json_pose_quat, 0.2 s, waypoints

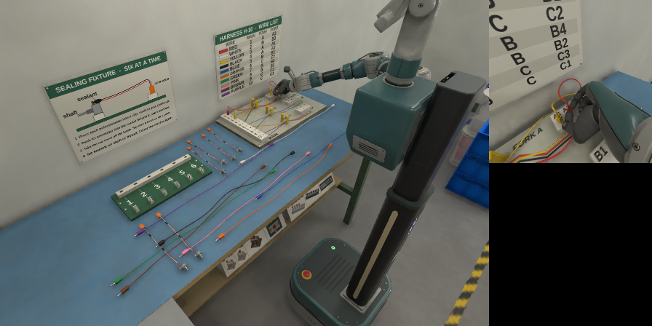R 737 -268 842, 58 42 -70, 62 -78 4, 0, tips 20 36 106, 19 57 107, 7 45 62, -10 43 56, -22 42 51. Base. Camera -233 841 1608, 56 -51 -65, -68 -73 -1
{"arm": {"position": [0.737, -0.268, 0.842], "rotation": [0.111, -0.869, -0.309, -0.371], "gripper": 0.000, "thumb": [0.020, 0.036, 0.106], "index": [0.019, 0.057, 0.107], "middle": [0.007, 0.045, 0.062], "ring": [-0.010, 0.043, 0.056], "little": [-0.022, 0.042, 0.051]}, "base": [0.000, 0.000, 0.000]}

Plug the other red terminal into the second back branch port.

{"arm": {"position": [0.732, -0.272, 0.852], "rotation": [0.118, -0.868, -0.311, -0.368], "gripper": 0.005, "thumb": [0.020, 0.032, 0.107], "index": [0.019, 0.060, 0.107]}, "base": [0.000, 0.000, 0.001]}
